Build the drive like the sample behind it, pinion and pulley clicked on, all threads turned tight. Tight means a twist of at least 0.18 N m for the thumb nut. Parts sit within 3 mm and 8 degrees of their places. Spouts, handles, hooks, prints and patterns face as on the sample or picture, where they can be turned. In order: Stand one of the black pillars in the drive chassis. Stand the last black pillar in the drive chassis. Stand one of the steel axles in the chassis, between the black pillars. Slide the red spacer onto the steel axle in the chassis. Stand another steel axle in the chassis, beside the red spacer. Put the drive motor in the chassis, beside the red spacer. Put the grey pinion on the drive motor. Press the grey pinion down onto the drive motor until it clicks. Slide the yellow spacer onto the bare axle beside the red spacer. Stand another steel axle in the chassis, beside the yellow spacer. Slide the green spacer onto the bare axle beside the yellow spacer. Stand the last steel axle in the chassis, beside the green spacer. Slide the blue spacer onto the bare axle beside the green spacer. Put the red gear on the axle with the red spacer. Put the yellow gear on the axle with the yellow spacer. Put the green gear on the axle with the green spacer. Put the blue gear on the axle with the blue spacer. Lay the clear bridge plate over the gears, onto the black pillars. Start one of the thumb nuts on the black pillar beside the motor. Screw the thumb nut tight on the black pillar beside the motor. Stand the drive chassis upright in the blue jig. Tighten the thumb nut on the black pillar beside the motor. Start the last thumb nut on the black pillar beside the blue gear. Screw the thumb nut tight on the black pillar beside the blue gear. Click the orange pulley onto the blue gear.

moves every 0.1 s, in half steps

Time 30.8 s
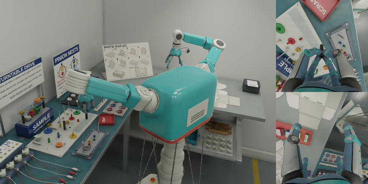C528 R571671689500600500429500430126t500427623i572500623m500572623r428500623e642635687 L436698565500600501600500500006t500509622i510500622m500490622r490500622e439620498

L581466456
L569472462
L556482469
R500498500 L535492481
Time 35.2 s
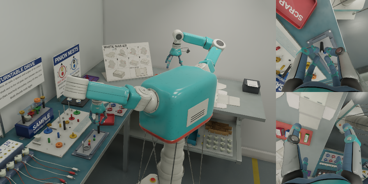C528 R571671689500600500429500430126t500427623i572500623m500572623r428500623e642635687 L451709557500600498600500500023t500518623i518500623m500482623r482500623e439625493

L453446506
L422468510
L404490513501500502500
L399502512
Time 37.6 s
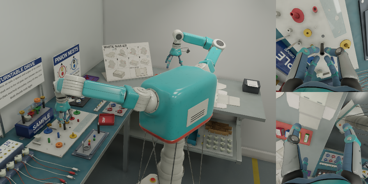C528 R571671689500600500429500430126t500427623i572500623m500572623r428500623e642635687 L401715564500600500600500501020t500516623i517500623m500483623r483500623e433630506

L502518499t500495500i495500500m500505500r505500500
L502508499t500496500i495500500m500506500r505500500
Lt500497499i495500498m500505498r505500498
L501498497t500491496i488500494m500512494r512500494
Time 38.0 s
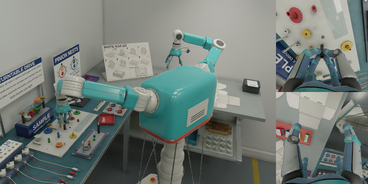C528 R571671689500600500429500430126t500427623i572500623m500572623r428500623e642635687 L401717564500600500600500501010t500511623i511500623m500488623r488500623e433631506

Lt500496499i495500498m500505498r505500498
Lt500491496i488500494m500513494r512500494
Lt500486491i480500487m500521487r520500487
L502494499i480500488
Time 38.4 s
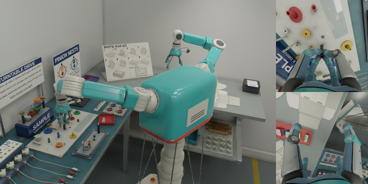C528 R571671689500600500429500430126t500427623i572500623m500572623r428500623e642635687 L401717564500600500600500501007t500509623i510500622m500490623r490500622e433631506

L502484499t500488492i484500490m500517489r517500490
L505472497t500489494i485500491m500516490r515500491e507484493
L519458475t500488492i482500489m500519488r518500489
L536450451t500486492i481500488m500520487r520500488
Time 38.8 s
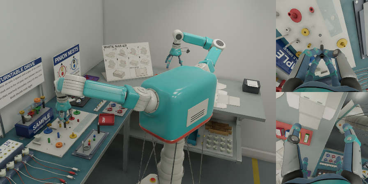C528 R571671689500600500429500430126t500427623i572500623m500572623r428500623e642635687 L403710561500600500600500500007t500510622i510500622m500490622r490500622e434628503

L551456429
L558464419t500486491i480500487m500521486r520500487
L562468414501500497500
L563468415t500486492i481500488m500520488r519500488
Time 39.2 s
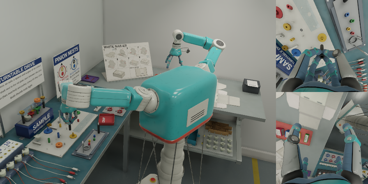C528 R571671689500600500429500430126t500427623i572500623m500572623r428500623e641635687 L415703543500600501600500501006t500509622i510500622m500490622r490500622e444629482

L563468415
L562468414
L560468415e580550416
Re501494497 L556470420t500488492i483500489m500518488r517500489e581554427
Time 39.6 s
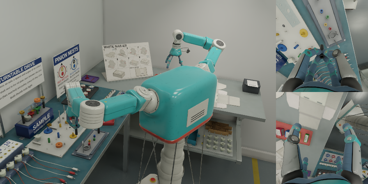C528 R571671689500600500429500430126t500427623i572500623m500572623r428500623e641635687 L428696525500600501600500500006t500510623i510500622m500490623r490500622e460637462

L550476432t500488493i484500490m500517489r517500490e572546446
L539484444t500489493i484500491m500517490r516500491e560534461
L527494465t500488493i484500490r517500490
L514500481
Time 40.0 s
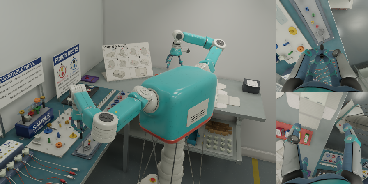C528 R571671689500600500429500430126t500427623i572500623m500572623r428500623e642634686 L436694514500600500600500501007t500510623i510500622m500490623r490500622e473645453

L504502492
L502500496
hold
hold
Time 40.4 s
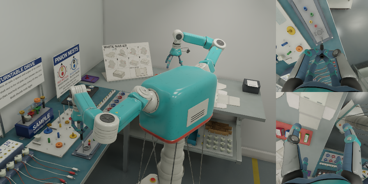C528 R571671689500600500429500430126t500427623i572500623m500572623r428500623e642634686 L436694513500600500600500501007t500510623i510500622m500490623r490500622e475646452

hold
hold
hold
L503506501
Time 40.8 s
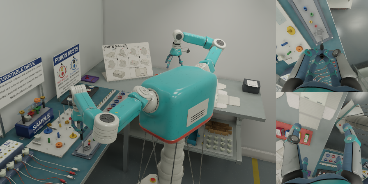C528 R571671689500600500429500430126t500427623i572500623m500572623r428500623e642634686 L436695514500600500600500501007t500510623i510500622m500490623r490500622e475646452

L505512504499500498500
L507512503
L504512502
L503514501
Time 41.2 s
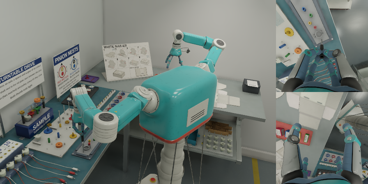C528 R571671689500600500429500430126t500427623i572500623m500572623r428500623e642634686 L437698514501600500600499501007t500510623i510500622m500490623r490500622e474645452

L502520499
L502532499
L502544499
L500550500
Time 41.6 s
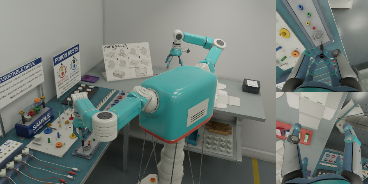C528 R571671689500600500429500430126t500427623i572500623m500572623r428500623e642634686 L437706514501600499600499501007t500510623i510500622m500490623r490500622e474644452

L499550498
L501540497e488476511
L502530499e488472511
L502522499
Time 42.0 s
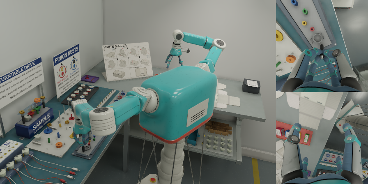C528 R571671689500600500429500430126t500427623i572500623m500572623r428500623e642634686 L437715514501600499600499500007t500510623i510500622m500490623r490500622e471640454

L500514500t500491495i488500494m500513493r513500493
Lt500497498i496500498m500505498r505500498
Lt500501500i501500500m500499500r499500500
Lt500502500i502500500m500498500r498500500
Lt500503500i503500500m500497500r497500500
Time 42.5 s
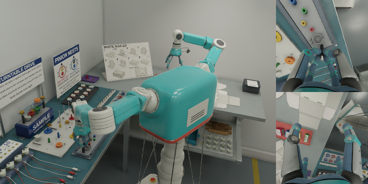C528 R571671689500600500429500430126t500427623i572500623m500572623r428500623e642634686 L437716514501600500600499501010t500512623i512500623m500488623r488500623e471639455

Lt500504500i504500500m500496500r496500500
Lt500505500i506500500m500495500r494500500
L502498499498500501500t500504500i504500500r496500500
Lt500503500m500497500r497500500
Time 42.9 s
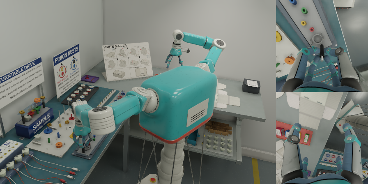C528 R571671689500600500429500430126t500427623i572500623m500572623r428500623e642634686 L437716514501600499600499501019t500516623i516500623m500484623r483500623e471639455

hold
Li501500500
hold
hold
L500486500
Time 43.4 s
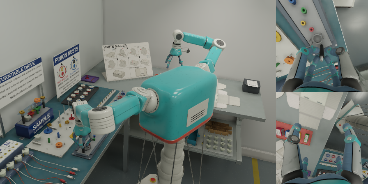C528 R571671689500600500429500430126t500427623i572500623m500572623r428500623e642634686 L437716514500600499600500501023t500518623i518500623m500482623r482500623e470639455

L500470500t500496500i497500500m500504500r503500500
L500446500r504500500
L496430505i496500500
L479436529500504500500t500496498i494500497m500506497r506500497
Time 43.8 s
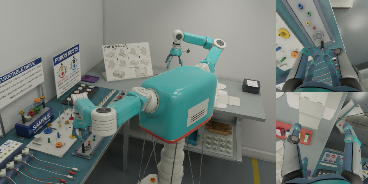C528 R572671689500600500429500430126t500427623i572500623m500572623r428500623e642634686 L436704515500600499600500500015t500514623i515500623m500486623r485500623e473639453

L458454556500506500500t500499500i498500500m500501500r501500500
L445476575500508500500t500495498i494500497m500507497r507500497
L440494582500508500500t500491495i487500493m500514492r514500493
L441504584501510502500t500502501i502500501m500498501r498500501
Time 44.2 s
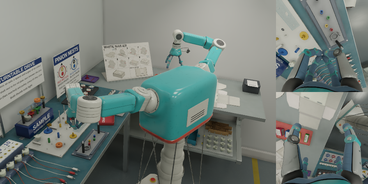C528 R571671689500600500429500430126t500427623i572500623m500572623r428500623e642634686 L425701532501600499600499494002t500508620i507500619m500493619r493500619e457634465

L440506582503510501500i505500503
L440504582501510502500t500505503i506500504
L440504582501510502500r497500502e441482591
L440504582501510502500e450482593
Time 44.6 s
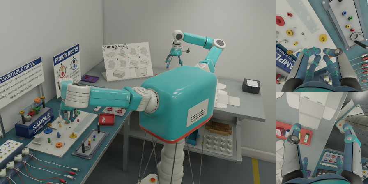C528 R571671689500600500429500430126t500427623i572500623m500572623r428500623e642634686 L412702550500600500599500487014t500514623i513500623m500487623r486500623e442629484

L440502582501510502500e457488596
L442504581501510502500e461498595
L440504582501508502500e467506596
L444502580501508502500e473510594
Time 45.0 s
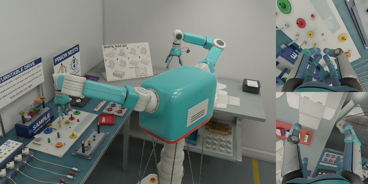C528 R571671689500600500429500430126t500427623i572500623m500572623r428500623e642634686 L399704568500600500598500480014t500514623i514500623m500486623r486500623e434628504

L447504575501508502500
L454504563501506502500
L464506549500504500500
L479506529
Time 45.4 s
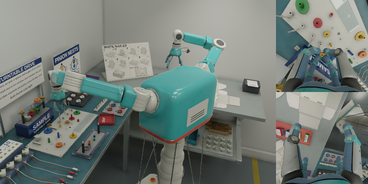C528 R571671689500600500429500430126t500427623i572500623m500572623r428500623e642634686 L391705581501600501597499476014t500514623i514500623m500486623r486500623e430632522

L490506514501502502500
L497504502
L500500500
L500498500
hold
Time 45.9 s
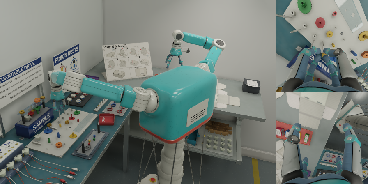C528 R571671689500600500429500430126t500427623i572500623m500572623r428500623e642634686 L390707582500600501597500475014t500514623i514500623m500486623r486500623e430634524

hold
hold
hold
L502508499
L502518499
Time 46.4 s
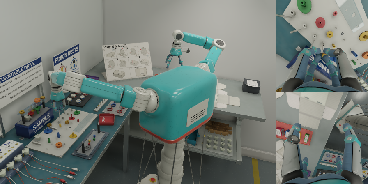C528 R571671689500600500429500430126t500427623i572500623m500572623r428500623e642634686 L390708582500600501597500475014t500514623i514500623m500486623r486500623e430634524

L502528499
L501532497t500496500i496500500m500503500r504500500
L501528497t500495500i495500500m500504500r505500500
L502518499t500495500i495500500m500504500r505500500
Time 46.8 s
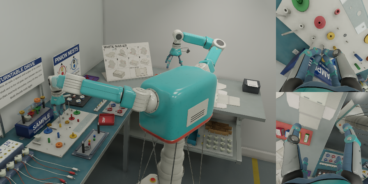C528 R571671689500600500429500430126t500427623i572500623m500572623r428500623e642634686 L390714582500600501597500475008t500510623i511500624m500489623r489500624e429637525

Lt500495500i494500500m500505500r506500500
L502500499t500495500i494500500m500505500r506500500
Lt500495500i494500500m500505500r506500500
Lt500498499i497500498m500502499r504500498
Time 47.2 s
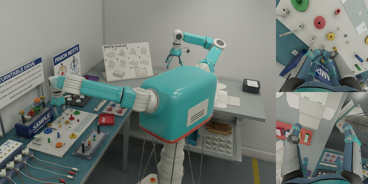C528 R571671689500600500429500430126t500427623i572500623m500572623r428500623e642634686 L390715582500600501597500475002t500507624i508500625m500491624r492500625e429638525

Lt500495496i490500494m500508495r510500494
Lt500491493i484500489m500515490r516500489
Lt500488493i482500488m500517489r518500488
Lt500489493m500516490
L500490500
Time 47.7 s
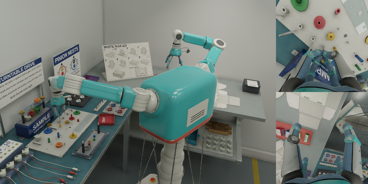C528 R571671689500600500429500430126t500427623i572500623m500572623r428500623e642634686 L390715582500600501597500475000t500506623i506500623m500493623r494500624e429638525

L500478500t500490494
L514468488
L537466465499500498500
L558472443e514460429
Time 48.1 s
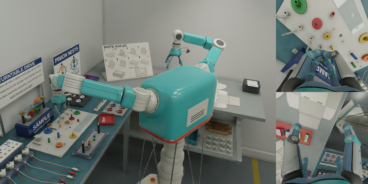C528 R571671689500600500429500430126t500427623i572500623m500572623r428500623e642634686 L393710579500600501597500475000t500506623i506500623m500493623r494500624e430634520

L572482431
L578492427
L577498425
L579498424
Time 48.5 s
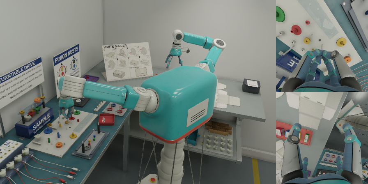C528 R571671689500600500429500430126t500427623i572500623m500572623r428500623e642634686 L408708564500600501597500475000t500506623i506500623m500493623r494500624e435629501

L579496424
L580494426
L578496427
L577496428
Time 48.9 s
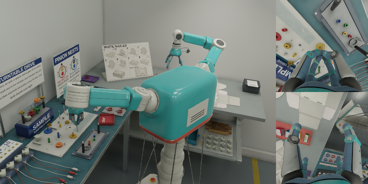C528 R571671689500600500429500430126t500427623i572500623m500572623r428500623e642634686 L425708548500600500597501475000t500506623i506500623m500493623r494500624e444630481

L574498427
L567498435
L556500447502500499500e554522441
L540504463
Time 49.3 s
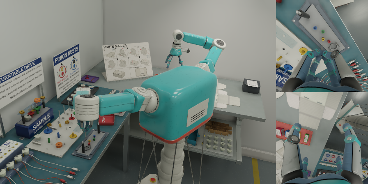C528 R571671689500600500429500430126t500427623i572500623m500572623r428500623e642634686 L438708534499600501597501476000t500506623i506500623m500493623r494500624e456634466

L524506479
L510506490
L502502496
L501500497
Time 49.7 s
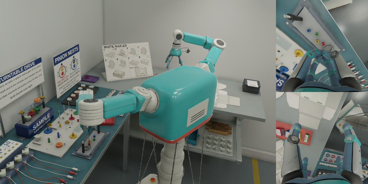C528 R571671689500600500429500430126t500427623i572500623m500572623r428500623e642634686 L441710531500600501597500475000t500506623i506500623m500493623r494500624e459635463

hold
hold
hold
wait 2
L502502496498500501500
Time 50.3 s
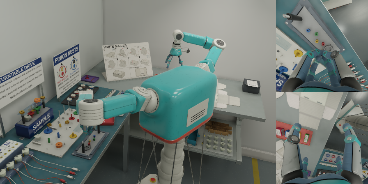C528 R571671689500600500429500430126t500427623i572500623m500572623r428500623e642634686 L441710530500600501597500475000t500506623i506500623m500493623r494500624e459635463

L505508494
L505510494498500501500
L502510496
L502512499
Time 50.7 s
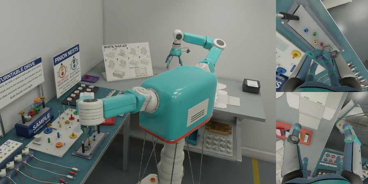C528 R571671689500600500429500430126t500427623i572500623m500572623r428500623e642634686 L442712529499600500597501475000t500506623i506500623m500493623r494500624e459635463

L502512499
L502510499
L500508500
L500504500
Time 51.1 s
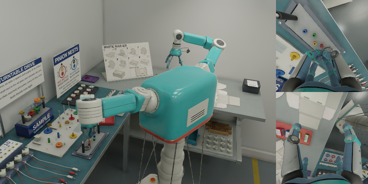C528 R571671689500600500429500430126t500427623i572500623m500572623r428500623e642634686 L442715530499600500597501475000t500505623i506500623m500493623r494500623e458635464

hold
hold
Lt500495498i491500495m500508496r509500495
Lt500500501i499500500m500501500r501500500
Lt500501500i501500500m500498500r499500500
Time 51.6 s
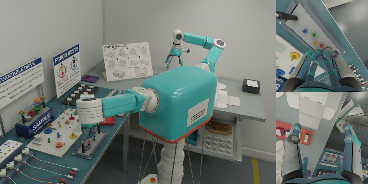C528 R571671689500600500429500430126t500427623i572500623m500572623r428500623e642634686 L442715530499600500597501475001t500506623i507500624m500492623r493500624e458635464

Lt500502499i503500500m500497500r497500500
Lt500504499i504500499m500496499r496500499
Lt500506499i506500499m500495499r494500499
Lt500505500m500496500
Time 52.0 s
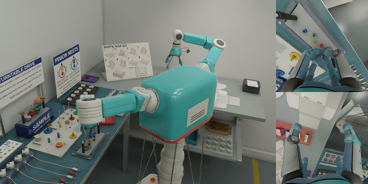C528 R571671689500600500429500430126t500427623i572500623m500572623r428500623e642634686 L442715530499600500597501475008t500510623i511500623m500488622r489500623e458635464

Li503500500m500498501
hold
hold
hold
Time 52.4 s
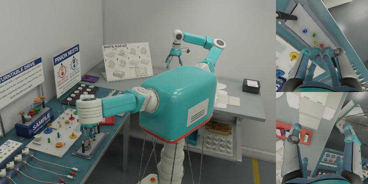C528 R571671689500600500429500430126t500427623i572500623m500572623r428500623e642634686 L442715530499600500597501475014t500513623i514500623m500486623r486500623e458635464

hold
hold
hold
hold
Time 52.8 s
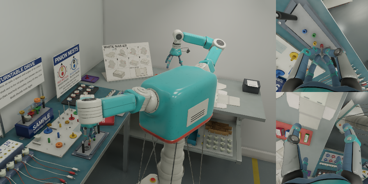C528 R571671689500600500429500430126t500427623i572500623m500572623r428500623e642634686 L442715530499600500597501475014t500513623i514500623m500486623r486500623e458635464

L502486499
L500472500t500505500i504500500m500496500r496500500
L494454512501494502500
L487446526500488500500r497500500
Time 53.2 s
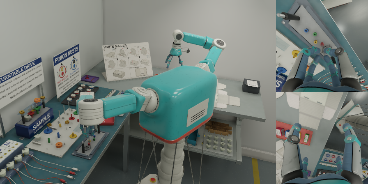C528 R571671689500600500429500430126t500427623i572500623m500572623r428500623e642634686 L442710530499600500597501477019t500517623i516500623m500484623r484500623e459635463

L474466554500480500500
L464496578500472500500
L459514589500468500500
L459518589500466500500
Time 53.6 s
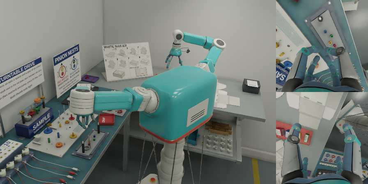C528 R571671689500600500429500430126t500427623i572500623m500572623r428500623e642634686 L435707545499600499600501495022t500518623i517500623m500483623r482500623e446630477

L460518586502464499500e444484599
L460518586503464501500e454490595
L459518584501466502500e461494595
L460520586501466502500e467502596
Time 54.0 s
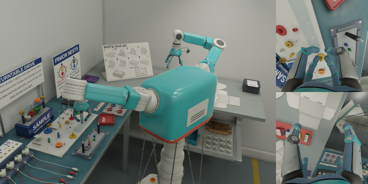C528 R571671689500600500429500430126t500427623i572500623m500572623r428500623e642634686 L426712564500600500598500522022t500518623i517500623m500482623r482500623e436628498

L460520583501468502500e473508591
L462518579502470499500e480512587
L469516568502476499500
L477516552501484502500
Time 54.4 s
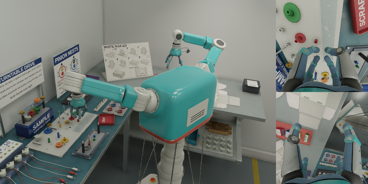C528 R571671689500600500429500430126t500427623i572500623m500572623r428500623e642634686 L419716581501600500591499542022t500518623i517500623m500482623r482500623e431630517

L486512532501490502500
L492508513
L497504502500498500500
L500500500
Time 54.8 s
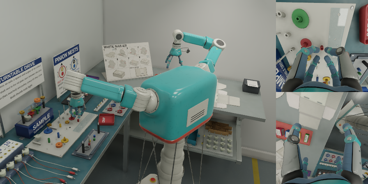C528 R571671689500600500429500430126t500427623i572500623m500572623r428500623e642634686 L416719586500600500588500547022t500518623i517500623m500482623r482500623e430632522

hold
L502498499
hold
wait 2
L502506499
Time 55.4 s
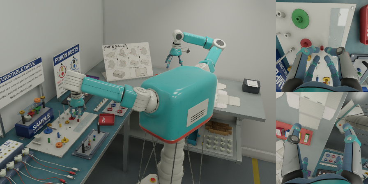C528 R571671689500600500429500430126t500427623i572500623m500572623r428500623e642634686 L416719586500600500588500547022t500518623i517500623m500482623r482500623e430632522

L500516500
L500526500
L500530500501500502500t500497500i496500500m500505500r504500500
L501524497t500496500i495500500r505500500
